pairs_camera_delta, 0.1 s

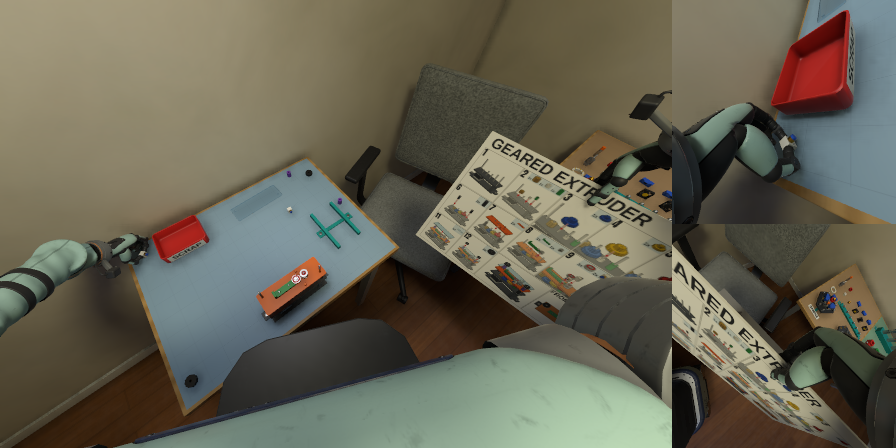R 450 -43 429, -35 77 54, 57 -28 77, 0, tips 13 33 103, 18 42 104, 4 43 104. L -569 90 726, -1 52 85, -11 85 -52, 4, tips 15 -26 90, 15 -49 91, 5 -37 59. Base. Head -13 54. Camera 677, 1 -53 -85

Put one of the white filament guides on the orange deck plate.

R: position x=+0 y=+0 z=-1 rotation rx=-0.1 ry=-0.1 rz=+0.1 thumb thumb_x=+5 thumb_y=+36 thumb_z=-24 index index_x=-3 index_y=-21 index_z=-13 middle middle_x=+0 middle_y=-14 middle_z=-9 | L: position x=+2 y=-6 z=-11 rotation rx=-0.1 ry=+0.5 rz=+0.9 grip=-4 thumb thumb_x=+0 thumb_y=-6 thumb_z=-2 index index_x=+1 index_y=+6 index_z=-2 middle middle_x=+0 middle_y=+0 middle_z=-2 | base forward=+0 left=+0 turn_left=+0.0 | head pan=+0.0 tilt=-0.1
